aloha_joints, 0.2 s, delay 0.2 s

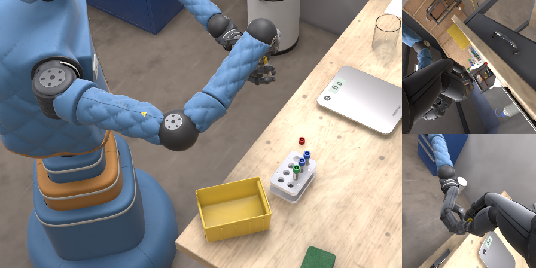R joints 98 40 -75 84 104 -71 -25, 590 -160 142, 1 0 -100, 37 93 0, 5, tips 18 37 123, 24 56 124, 6 61 123, -14 43 56. L joints 74 14 -84 81 29 5 -52, 620 -150 81, 85 -53 1, 53 85 0, 0, tips 21 -48 118, 25 -67 124, 6 -34 89, -14 -66 120. Torso joints 306. Camera 314 -1375 1409, 5 62 -78, 98 -17 -7
[1.295, 0.252, -1.461, 1.418, 0.502, 0.082, -0.904, 0.00, 0.021, -0.048, 0.118, 0.025, -0.067, 0.124, 0.006, -0.034, 0.089, -0.014, -0.066, 0.120, 1.715, 0.707, -1.315, 1.469, 1.814, -1.240, -0.444, 0.05, 0.018, 0.037, 0.123, 0.024, 0.056, 0.124, 0.006, 0.061, 0.123, -0.014, 0.043, 0.056, 0.306]

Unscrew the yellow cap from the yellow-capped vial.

[1.311, 0.252, -1.475, 1.399, 0.516, 0.090, -0.886, 0.00, 0.026, -0.067, 0.107, 0.024, -0.049, 0.117, 0.006, -0.037, 0.096, -0.013, -0.052, 0.115, 1.696, 0.656, -1.276, 1.357, 1.915, -1.357, -0.696, 0.00, 0.018, 0.062, 0.112, 0.024, 0.045, 0.120, 0.006, 0.040, 0.112, -0.013, 0.042, 0.056, 0.306]
